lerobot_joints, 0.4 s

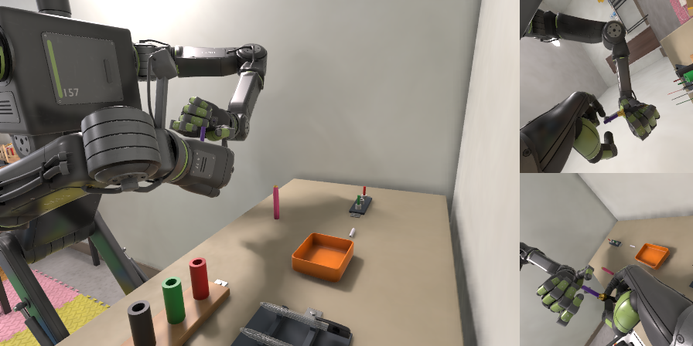R joints 39 17 -18 77 94 -95 28, 453 -47 975, -73 64 -22, 68 66 -33, 0, tips 12 36 105, 19 55 108, 6 45 63, -10 43 56, -22 41 51. L joints 90 37 -126 110 -101 -45 98, 465 -38 1026, 78 -63 6, 62 74 -26, 17, tips 16 -24 106, 17 -70 107, 6 -44 74, -10 -40 66, -22 -39 60. Torso joints 414. Base. Camera 786 -435 1087, -47 84 -27, 88 48 -4
{"right_j1.pos": 38.9, "right_j2.pos": 16.7, "right_j3.pos": -17.6, "right_j4.pos": 77.2, "right_j5.pos": 94.0, "right_j6.pos": -95.4, "right_j7.pos": 27.8, "right_grip.pos": 0, "right_thumb_x.pos": 11.6, "right_thumb_y.pos": 36.4, "right_thumb_z.pos": 104.9, "right_index_x.pos": 18.7, "right_index_y.pos": 54.9, "right_index_z.pos": 108.0, "right_middle_x.pos": 6.5, "right_middle_y.pos": 45.2, "right_middle_z.pos": 63.1, "right_ring_x.pos": -9.8, "right_ring_y.pos": 42.9, "right_ring_z.pos": 56.1, "right_little_x.pos": -21.8, "right_little_y.pos": 41.3, "right_little_z.pos": 51.2, "left_j1.pos": 90.4, "left_j2.pos": 36.5, "left_j3.pos": -126.3, "left_j4.pos": 109.6, "left_j5.pos": -101.2, "left_j6.pos": -45.5, "left_j7.pos": 97.9, "left_grip.pos": 18, "left_thumb_x.pos": 16.4, "left_thumb_y.pos": -24.4, "left_thumb_z.pos": 106.0, "left_index_x.pos": 17.3, "left_index_y.pos": -69.7, "left_index_z.pos": 107.3, "left_middle_x.pos": 5.8, "left_middle_y.pos": -43.8, "left_middle_z.pos": 73.7, "left_ring_x.pos": -10.1, "left_ring_y.pos": -40.1, "left_ring_z.pos": 66.2, "left_little_x.pos": -21.6, "left_little_y.pos": -38.8, "left_little_z.pos": 59.6, "t1.pos": 414.4, "forward.pos": 0.0, "left.pos": 0.0, "turn_left.pos": 0.0}

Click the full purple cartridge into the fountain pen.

{"right_j1.pos": 38.8, "right_j2.pos": 16.7, "right_j3.pos": -17.6, "right_j4.pos": 77.2, "right_j5.pos": 94.0, "right_j6.pos": -95.3, "right_j7.pos": 27.8, "right_grip.pos": 0, "right_thumb_x.pos": 16.8, "right_thumb_y.pos": 51.6, "right_thumb_z.pos": 95.5, "right_index_x.pos": 22.5, "right_index_y.pos": 38.7, "right_index_z.pos": 96.4, "right_middle_x.pos": 6.5, "right_middle_y.pos": 44.5, "right_middle_z.pos": 62.8, "right_ring_x.pos": -9.9, "right_ring_y.pos": 43.1, "right_ring_z.pos": 55.8, "right_little_x.pos": -21.2, "right_little_y.pos": 40.6, "right_little_z.pos": 51.1, "left_j1.pos": 90.6, "left_j2.pos": 36.3, "left_j3.pos": -125.3, "left_j4.pos": 111.3, "left_j5.pos": -97.5, "left_j6.pos": -41.1, "left_j7.pos": 90.4, "left_grip.pos": 12, "left_thumb_x.pos": 17.5, "left_thumb_y.pos": -27.7, "left_thumb_z.pos": 106.0, "left_index_x.pos": 17.3, "left_index_y.pos": -66.5, "left_index_z.pos": 107.3, "left_middle_x.pos": 5.8, "left_middle_y.pos": -43.8, "left_middle_z.pos": 73.8, "left_ring_x.pos": -10.0, "left_ring_y.pos": -41.1, "left_ring_z.pos": 66.2, "left_little_x.pos": -21.1, "left_little_y.pos": -39.3, "left_little_z.pos": 59.3, "t1.pos": 414.6, "forward.pos": 0.0, "left.pos": 0.1, "turn_left.pos": 0.0}
